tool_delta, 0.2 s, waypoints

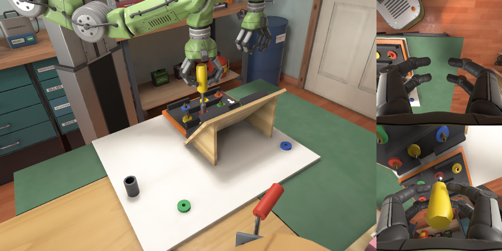R 16 380 748, 0 100 0, -99 0 -12, 26, tips 18 -21 130, 18 21 130, -18 21 131, -18 -21 130. L 221 372 970, 0 100 0, 86 0 51, 30, tips 18 23 131, 18 -23 131, -18 -22 130, -18 23 131. Base. Camera 529, -4 59 81, 100 7 0

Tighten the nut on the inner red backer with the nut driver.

R500500500500501443501t500500500i500500500m500500500r500500500 L500500500500500500501t500500500i500500501m500499501r500500501 B500500500
